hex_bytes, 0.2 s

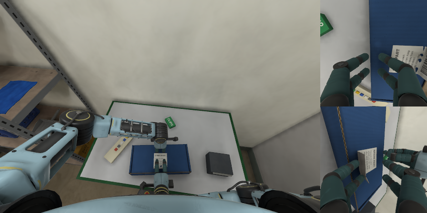R 3 690 126, -2 61 79, -1 -79 61, 48, tips 19 -37 131, 19 28 131, -19 28 131, -19 -28 131. L 0 708 243, 0 100 9, 1 9 -100, 19, tips 19 17 131, 19 -18 131, -19 -17 131, -19 17 131. Base. Head 0 53. Camera 817, 0 80 60, 100 0 0

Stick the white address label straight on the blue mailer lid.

7FF7D980E8348028039A78008008008007DE8018007DE801800823800800800800800800800D36800800800800800800800800800800800800800800800800800
